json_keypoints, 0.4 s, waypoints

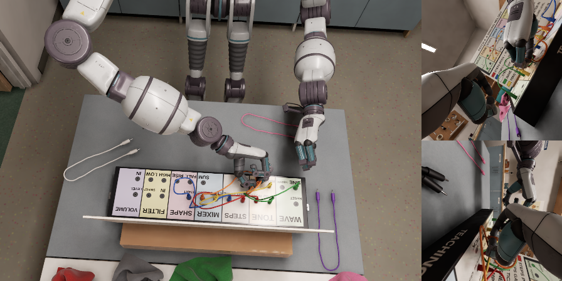R 683 155 86, 74 34 -58, -37 93 8, 0, tips 25 43 133, 28 68 136, 9 55 79. L 635 309 129, 78 25 -57, -62 41 -67, 0, tips 24 -46 133, 27 -71 135, 9 -54 93. Base. Camera 1063 -10 1194, -43 0 -90, -5 100 3
{"right": {"points": [593.9, 113.4, 154.9, 686.8, 145.2, 85.1, 679.4, 163.8, 86.7], "thumb": [24.6, 42.9, 133.3], "index": [27.9, 67.8, 135.8], "middle": [9.0, 55.5, 78.8]}, "left": {"points": [541.1, 279.2, 197.6, 628.6, 313.6, 122.4, 641.0, 305.4, 135.8], "thumb": [24.4, -45.6, 133.3], "index": [27.2, -70.9, 135.4], "middle": [8.7, -54.2, 93.1]}, "base": [0.0, 0.0, 0.000]}

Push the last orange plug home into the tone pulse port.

{"right": {"points": [593.6, 113.9, 149.3, 686.5, 145.5, 79.5, 679.0, 164.5, 81.1], "thumb": [26.1, 49.9, 130.3], "index": [28.3, 60.9, 131.8], "middle": [9.0, 55.5, 78.7]}, "left": {"points": [541.1, 279.1, 197.2, 628.6, 313.5, 122.0, 641.1, 305.3, 135.4], "thumb": [23.7, -45.3, 133.9], "index": [27.2, -70.8, 135.4], "middle": [8.7, -54.2, 93.2]}}
